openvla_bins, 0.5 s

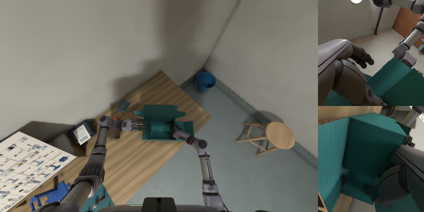R 109 133 802, -21 -71 67, -98 16 -14, 0, tips 14 41 123, 21 54 125, 5 52 126, -11 47 122, -28 49 109. L -105 146 743, 93 11 36, -37 20 91, 80, tips 14 0 126, 25 -93 126, 5 -96 125, -15 -94 122, -37 -90 109. Base. Head 0 69. Camera 851, 0 -36 -93

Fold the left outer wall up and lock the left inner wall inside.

128 128 128 128 128 128 0 129 128 129 128 128 128 128 128 127 128 127 128 128 128 128 127 132 140 129 125 129 161 128 120 128 128 134 128 128 133 128 128 132 128 128 131 129 128 128 128 128 128
